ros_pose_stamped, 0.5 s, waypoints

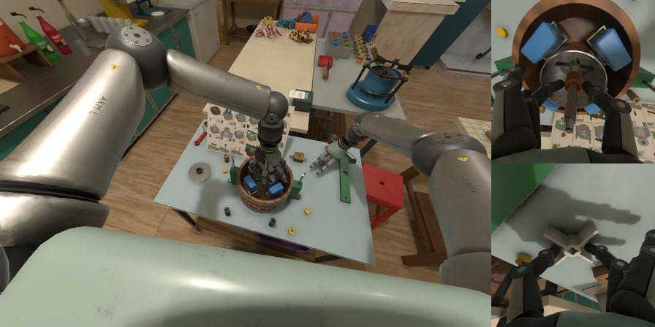R 685 -331 27, 11 18 -98, -79 61 2, 38, tips 0 -30 145, 23 103 129, 0 25 147, -23 99 132. L 480 -23 168, -1 -5 -100, 13 99 -5, 27, tips 0 24 145, 23 -79 145, 0 -21 146, -23 -77 145. Base. Camera 127 9 736, 55 8 -83, 14 -99 0
right_pose: {position: {x: 0.6850, y: -0.3307, z: 0.0273}, orientation: {x: -0.436, y: 0.894, z: 0.056, w: 0.090}}
right_gripper: {position: 0.0376}
right_thumb: {thumb_x: 0.0000, thumb_y: -0.0299, thumb_z: 0.1449}
right_index: {index_x: 0.0230, index_y: 0.1027, index_z: 0.1290}
right_middle: {middle_x: 0.0000, middle_y: 0.0255, middle_z: 0.1467}
right_ring: {ring_x: -0.0230, ring_y: 0.0995, ring_z: 0.1320}
left_pose: {position: {x: 0.4799, y: -0.0232, z: 0.1685}, orientation: {x: -0.066, y: -0.998, z: 0.024, w: 0.004}}
left_gripper: {position: 0.0274}
left_thumb: {thumb_x: 0.0000, thumb_y: 0.0237, thumb_z: 0.1448}
left_index: {index_x: 0.0230, index_y: -0.0791, index_z: 0.1450}
left_middle: {middle_x: 0.0000, middle_y: -0.0214, middle_z: 0.1464}
left_ring: {ring_x: -0.0230, ring_y: -0.0775, ring_z: 0.1452}
base: {forward: 0.0000, left: 0.0000, turn_left: 0.000}

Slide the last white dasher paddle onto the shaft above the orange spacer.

right_pose: {position: {x: 0.6850, y: -0.3310, z: 0.0268}, orientation: {x: -0.436, y: 0.894, z: 0.056, w: 0.090}}
right_gripper: {position: 0.0082}
right_thumb: {thumb_x: 0.0000, thumb_y: -0.0119, thumb_z: 0.1409}
right_index: {index_x: 0.0230, index_y: 0.0987, index_z: 0.1325}
right_middle: {middle_x: 0.0000, middle_y: 0.0001, middle_z: 0.1388}
right_ring: {ring_x: -0.0230, ring_y: 0.1000, ring_z: 0.1315}
left_pose: {position: {x: 0.4802, y: -0.0226, z: 0.2057}, orientation: {x: -0.066, y: -0.998, z: 0.024, w: 0.004}}
left_gripper: {position: 0.0522}
left_thumb: {thumb_x: 0.0000, thumb_y: 0.0363, thumb_z: 0.1449}
left_index: {index_x: 0.0230, index_y: -0.1017, index_z: 0.1303}
left_middle: {middle_x: 0.0000, middle_y: -0.0344, middle_z: 0.1463}
left_ring: {ring_x: -0.0230, ring_y: -0.1011, ring_z: 0.1299}
